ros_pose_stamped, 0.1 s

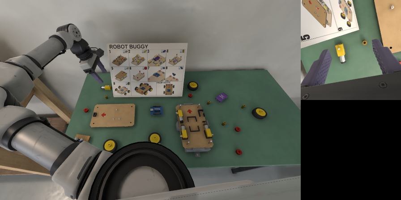R 767 177 162, -4 -27 -96, -99 15 0, 69. Base. Head -7 54. Camera 242 -9 634, 58 -7 -81, -13 -99 0
pose: {position: {x: 0.7666, y: 0.1767, z: 0.1621}, orientation: {x: 0.645, y: -0.751, z: 0.091, w: 0.106}}
gripper: {position: 0.0688}
base: {forward: 0.0000, left: 0.0000, turn_left: 0.000}
head: {pan: -0.128, tilt: 0.948}

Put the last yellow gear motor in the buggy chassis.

pose: {position: {x: 0.8100, y: 0.2072, z: 0.1491}, orientation: {x: 0.646, y: -0.756, z: 0.070, w: 0.076}}
